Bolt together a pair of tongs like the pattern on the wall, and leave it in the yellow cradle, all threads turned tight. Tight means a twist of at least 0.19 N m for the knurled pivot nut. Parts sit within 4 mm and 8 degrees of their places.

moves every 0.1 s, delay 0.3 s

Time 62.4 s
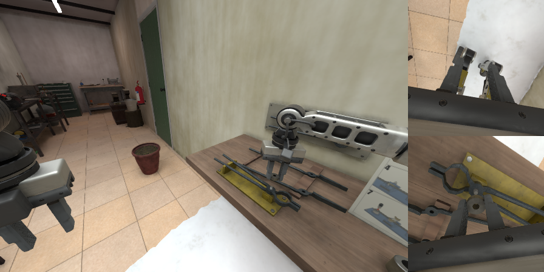C525 R561584342500600500401500510027e612536292 L432567287500600500581500558040e383511235

R500500500500469500500
R500500500500489500500
R500500500500498500500
R500500500
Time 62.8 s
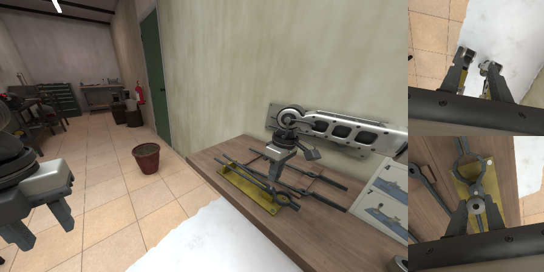C525 R561584342500600500420500440027e612535292 L432567287500600500581500558040e383511235

hold
R500503500
R500508500
R500513500
R501515500
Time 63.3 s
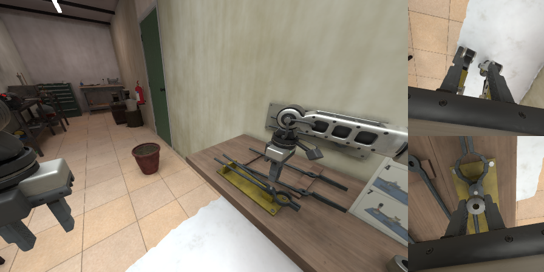C525 R561584342500600500423500437027e612535292 L432567287500600500581500558040e383511235

R501513499
R500510500
R500507500
R500505500
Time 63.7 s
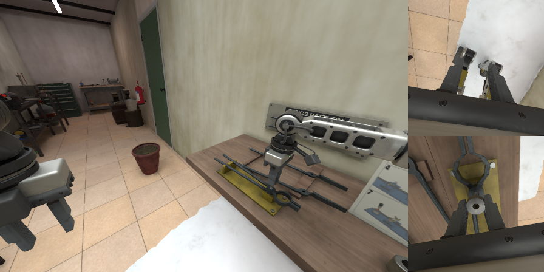C525 R561589342500600500423500437027e612536292 L432567287500600500581500558040e383511235

R500504500
R500504500
R500503500
R500502500
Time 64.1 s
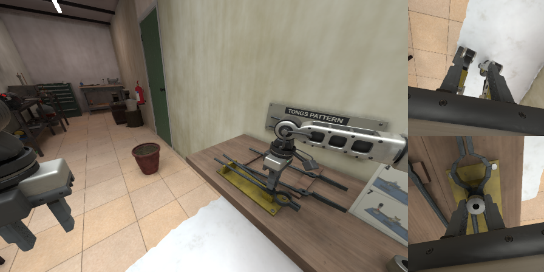C525 R561592342500600500423500437027e613537291 L432567287500600500581500558040e383511235

hold
hold
R500501500500522500500
R500501500500544500500e499498500
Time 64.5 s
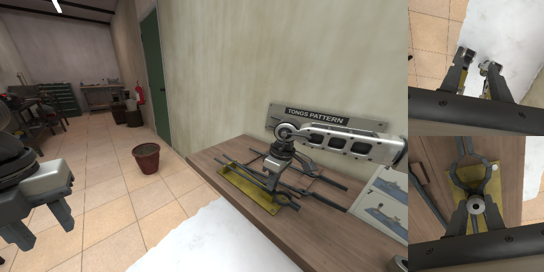C525 R561594342500600500423500437027e613537292 L432567287500600500581500558040e383511235

R500501500500551500500
R500501500500552500500
R500501500500552500500
R500501500500552500500
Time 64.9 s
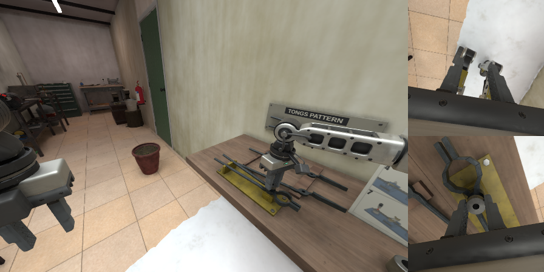C525 R561594342500600500402500483027e613537292 L432567287500600500581500558040e383511235

R500501500500553500500
R500501500500553500500e499497499
R500501500500552500500
R500501500500552500500
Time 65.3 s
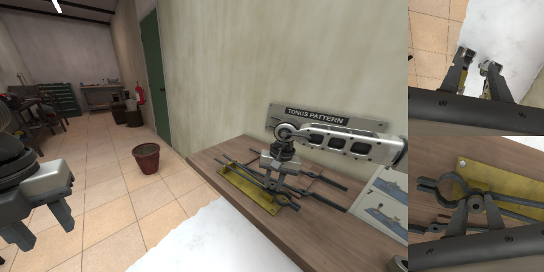C525 R561594342500600500413500549027e613537292 L432567287500600500581500558040e383511235

R500501500500552500500
R500501500500553500500
R500501500500553500500
R500501500500552500500
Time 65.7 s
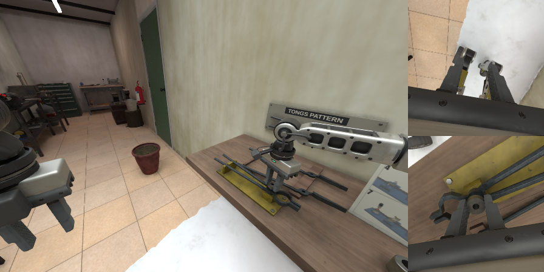C525 R561594342500600500473500596027e612537292 L432567287500600500581500558040e383511235

R500501500500552500500
R500501500500552500500e499498500
R500501500500553500500
R500501500500553500500
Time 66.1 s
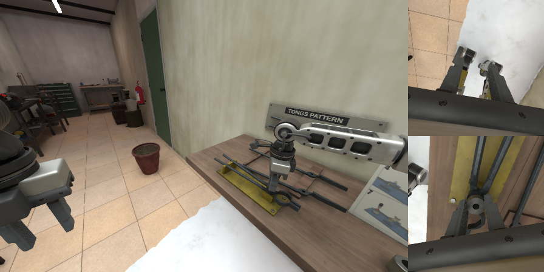C525 R561594342500600500549500587027e613537292 L432567287500600500581500558040e383511235

R500501500500552500500
R500501500500552499500
R500501500500552499500
R500501500500552500500
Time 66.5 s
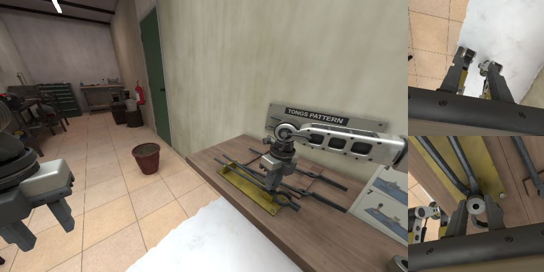C525 R561594342500600500597500526027e613537291 L432567287500600500581500558040e383511235

R500501500500553500500e500497499
R500501500500553500500
R500501500500552500500
R500501500500552500500
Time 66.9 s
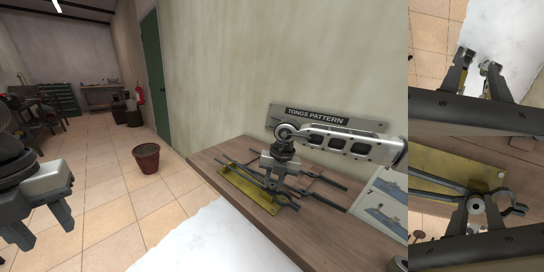C525 R561594342500600500581500442027e613537291 L432567287500600500581500558040e383511235

R500501500500552500500
R500501500500552500500
R500501500500553500500
R500501500500549500500
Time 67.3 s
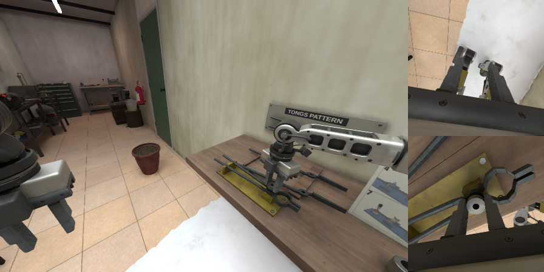C525 R561594342500600500526500403027e613537291 L432568287500600500581500558040e383511235

R500501500500531500500
hold
hold
hold
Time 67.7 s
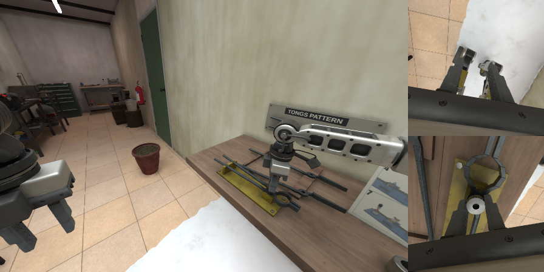C525 R561595342500600501455501411027e613538291 L432568287500600500581500558040e382511235

R500501500499500500510
hold
hold
hold
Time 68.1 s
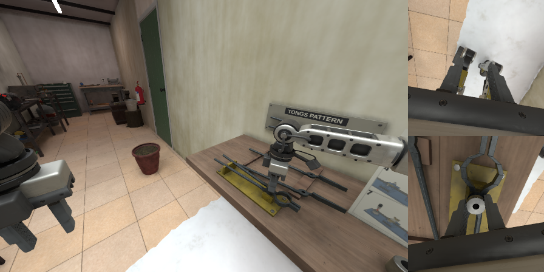C525 R561595342500600500451500413037e613538292 L432568287500600500581500558040e383511235

R500499500501487500500
R500499500500465500500
R500500500500450500500
R500500500500445501500
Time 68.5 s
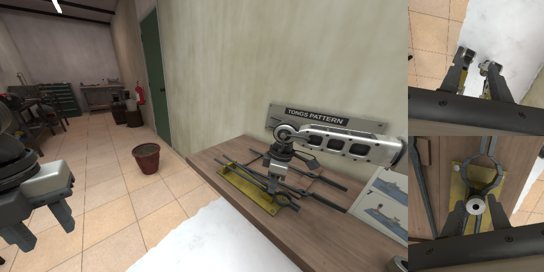C525 R561595342500600500453500412037e612538292 L432568287500600500581500558040e383511235

R500500500500444501500
R500500500500445500500
R500500500500445500500
R500500500500444500500
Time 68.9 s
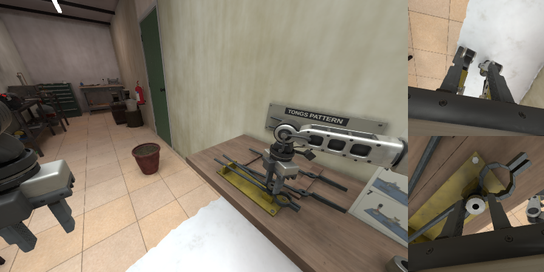C525 R561595342500600500525500403037e613538291 L432568287500600500581500558040e383511235

R500500500500444500500e500497500 Le500500500
R500500500500445500500
R500500501500445500500
R500501500500445500500
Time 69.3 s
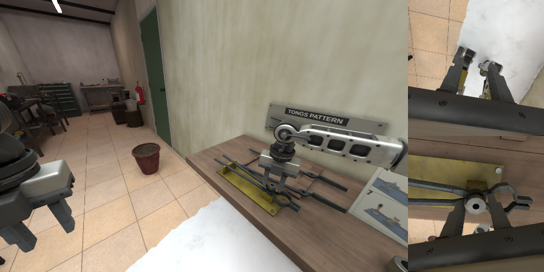C525 R561595342500600500588500453037e613539291 L432568287500600500581500558040e382511235

R500500500500444500500
R500499500500444500500
R500500500500445501500
R500500500500445501500
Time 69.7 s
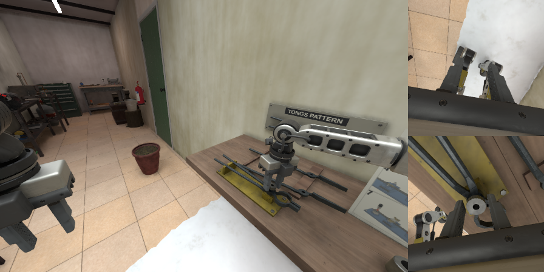C525 R561595342500600500594500534037e612538292 L432568287500600500581500558040e382511235

R500500500500445500500e500498499
R500500500500444500500
R500500500500444500500
R500501500500445500500
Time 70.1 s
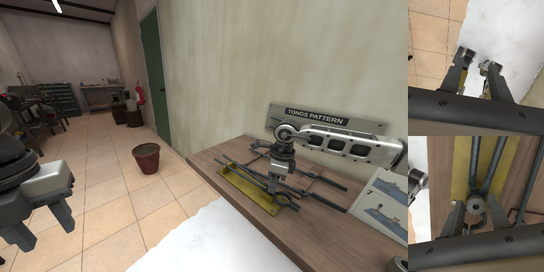C525 R561595342500600500538500592037e613539291 L432568287500600500581500558040e382511235

R500500500500445500500
R500500500500444500500
R500500500500444500500
R500500500500445500500e500497500 Le501500500
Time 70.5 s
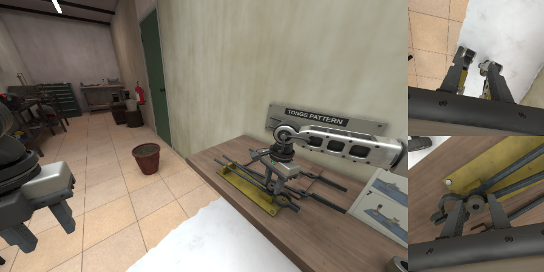C525 R561595342500600500457500590037e613539291 L432568287500600500581500558040e382511235

R500500500500445500500
R500499500500445500500
R500500500499445500500
R500500500500444500500
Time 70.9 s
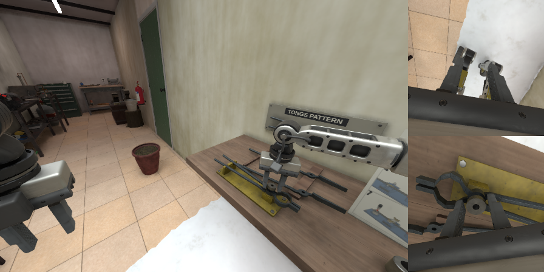C525 R561595342500600501402500519037e613538291 L432568287500600500581500558040e383511235

R500500500500457500500
R500500500500479500500
hold
hold
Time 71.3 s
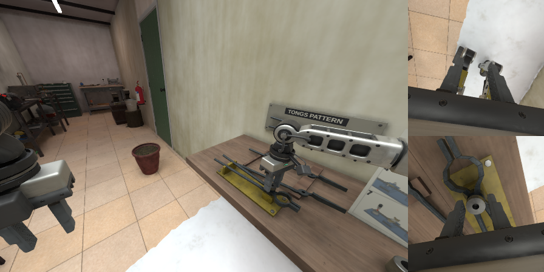C525 R561595342500600500416500446037e613539291 L432568287500600500581500558040e383511235

R500500500500500500463
hold
hold
hold
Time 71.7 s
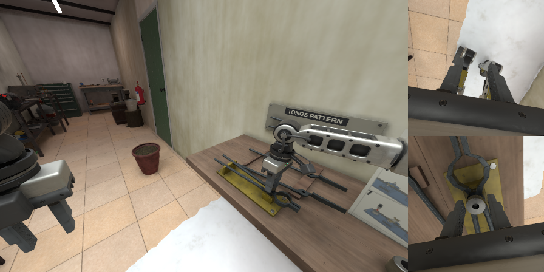C525 R561595342500600500419500442034e613539292 L432568287500600500581500558040e383511235

R500500500500513500500
R500500500500535500500
R500500500500550500500
R500500500500555500500e500497500 Le500501500
R500500500500556500500
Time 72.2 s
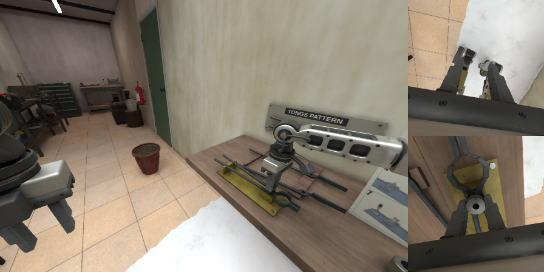C525 R561595342500600500415500448027e613539292 L432568287500600500581500558040e383511235

R500500500500555500500
R500500500500555500500
R500500500500556500500
R500500500500556500500
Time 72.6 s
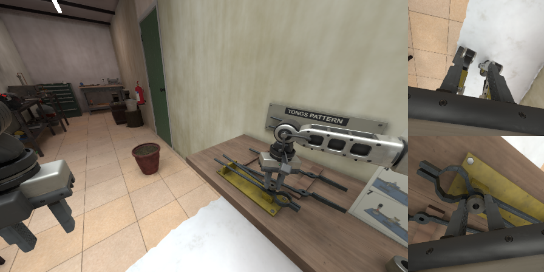C525 R561595342500600500403500524027e613538291 L432568287500600500581500558040e383511235

R500500500500555500500
R500500500500555500500
R500500500500556500500e499498501
R500500500500556500500
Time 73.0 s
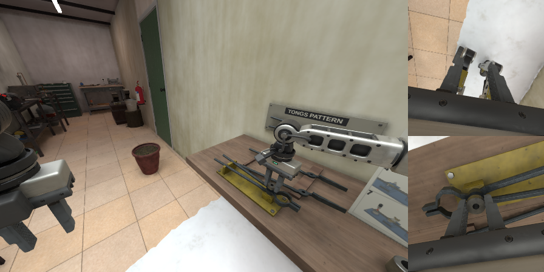C525 R561595342500600500452500588027e613539291 L432568287500600500581500558040e383511235

R500500500500555500500
R500500500500555500500
R500500500500556500500
R500500500500556500500
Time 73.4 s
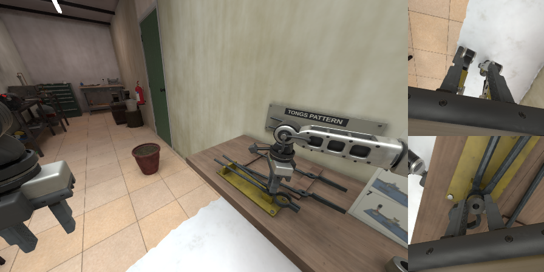C525 R561595342500600500533500594027e613539291 L432568287500600500581500558040e382511235

R500500500500555500500
R500500500500555500500e500497501 Le501500500
R500500500500556500500
R500500500500556500500
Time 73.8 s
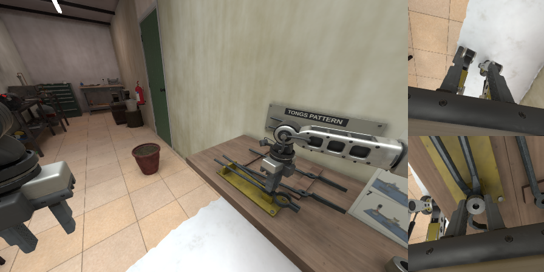C525 R561595342500600500592500539027e613539291 L432568287500600500581500558040e382511235

R500500500500555500500
R500500500500555500500
R500500500500556500500
R500500500500556500500
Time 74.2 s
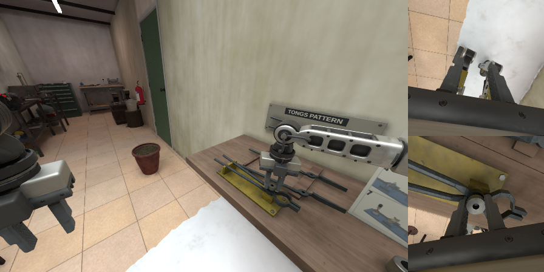C525 R561595342500600500591500458027e613539291 L432568287500600500581500558040e383511235

R500500500500555500500
R500500500500555500500e500497500 Le500501500
R500500500500556500500
R500500500500543500500
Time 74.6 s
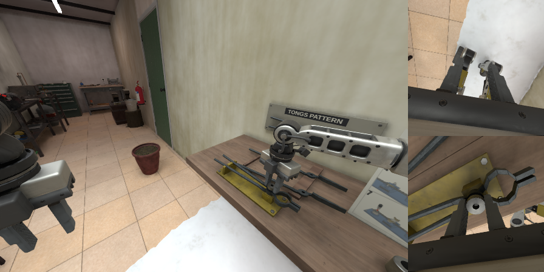C525 R561595342500600500530500405027e613539291 L432568287500600500581500558040e383511235

R500500500500521500500
hold
hold
hold
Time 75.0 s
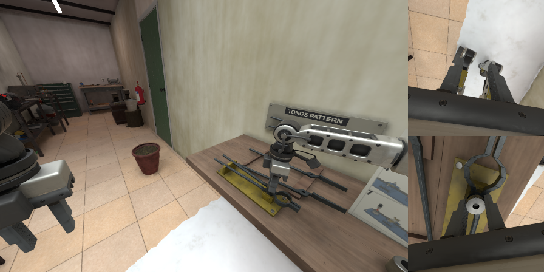C525 R561595342500600500456500410027e613538291 L432568287500600500581500558040e383511235

hold
R500500499
R501500499
hold
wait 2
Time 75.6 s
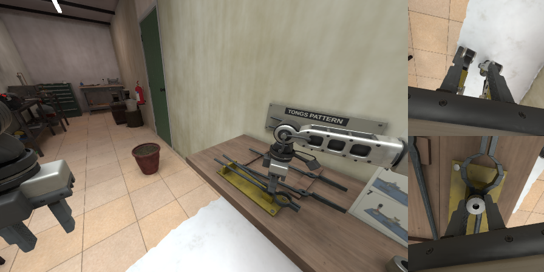C525 R561595342500600500452500412027e613538291 L432568287500600500581500558040e383511234

R500500499500500500510
hold
hold
hold
R500500500500487500500
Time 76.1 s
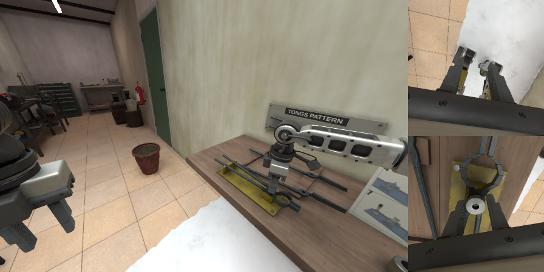C525 R561595341500600500452500412037e613538291 L432568287500600500581500558040e383511235

R500500500500465500500
R500500500500450500500
R500500501500446500500
R500500501500445500500
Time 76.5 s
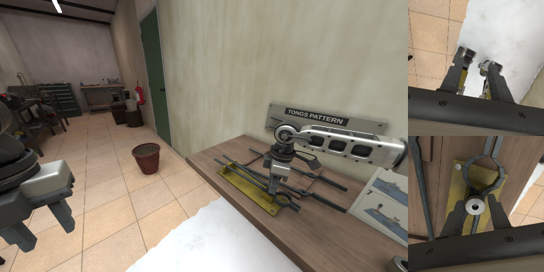C525 R561595341500600500465500406037e613538291 L432568287500600500581500558040e383511235

R500500500500444500500
R500500500500444500500e500497500 Le500500500
R500500500500445500500
R500499500500445500500
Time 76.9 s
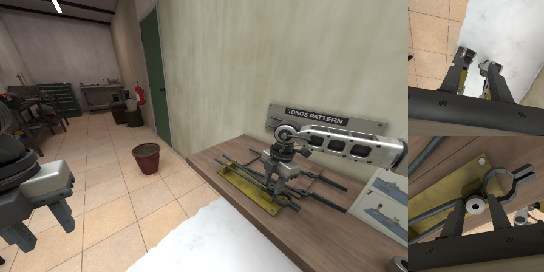C525 R561595341500600500544500410037e613539291 L432568287500600500581500558040e383511235

R500500500500445500500
R500500500500444500500
R500500500500444500500
R500500500500445500500
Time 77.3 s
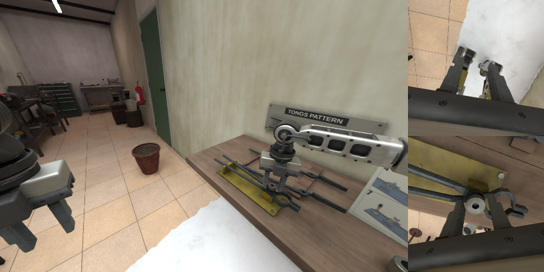C525 R561595341500600500596500473037e613538291 L432568287500600500581500558040e383511235

R500500500500445501500
R500500500500444501500e500498499
R500500500500444500500
R500500500500445500500
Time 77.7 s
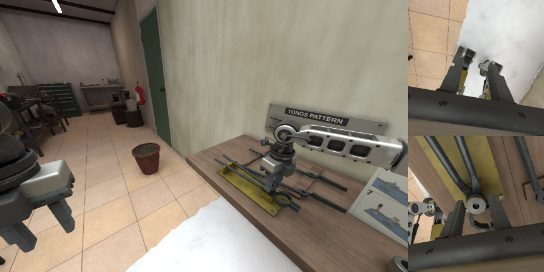C525 R561595341500600500585500553037e613539291 L432568287500600500581500558040e383511235

R500500500500445500500
R500500500500445500500
R500500500500445500500
R500500500500444500500
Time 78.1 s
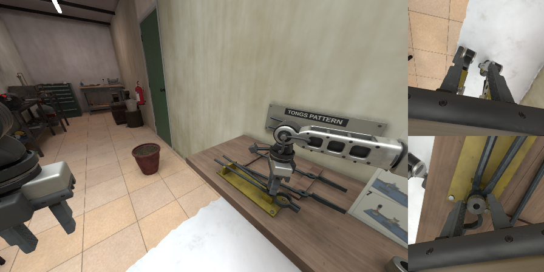C525 R561596341500600500518500598037e613539291 L432569287500600500581500558040e383511235

R500500500500444500500e500497500 Le501500500
R500500500500445500500
R500500500500445500500
R500501499499444500500
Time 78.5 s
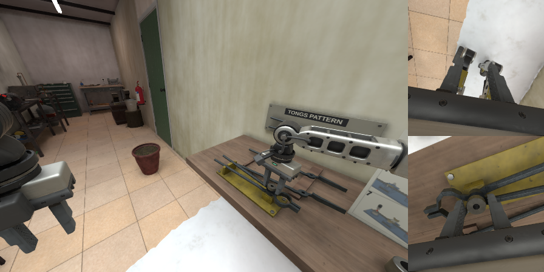C525 R561596341500600500439500579037e613540291 L432568287500600500581500558040e383511235

R500500500499444500500
R500499500500445500500
R500500500500445500500
R500500500500457500500
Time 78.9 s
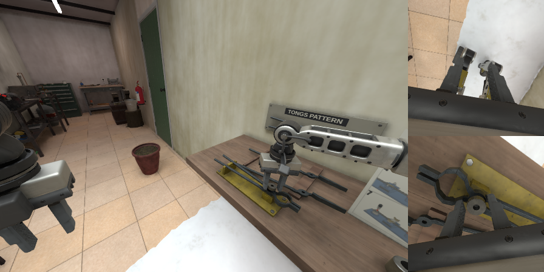C525 R561595341500600500400500508037e613539291 L432568287500600500581500558040e383511235

R500500500500479500500
R500500500
hold
R500500500500500500463
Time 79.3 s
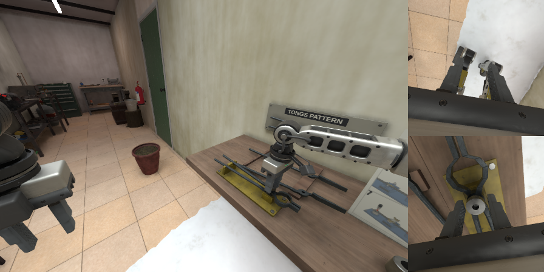C525 R561595341500600500418500443037e613539291 L432568287500600500581500558040e383511235

hold
hold
hold
R500500500500513500500
R500500500500535500500
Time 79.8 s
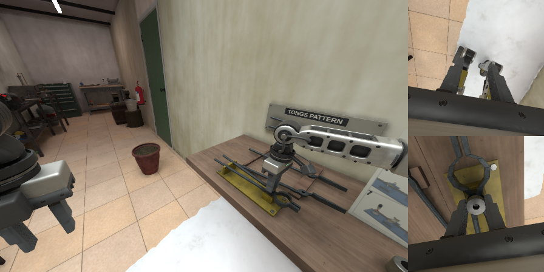C525 R561595341500600500419500441027e613539291 L432568287500600500581500558040e383511234

R500500500500550500500e500497500 Le500500499
R500500500500555500500
R500500500500555500500
R500500500500555500500
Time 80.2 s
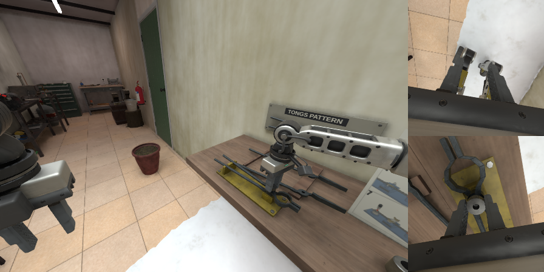C525 R561595341500600500407500462027e613539291 L432568287500600500581500558040e383511235

R500500500500556500500
R500500500500556500500
R501500500500556500500
R501500500500555499500
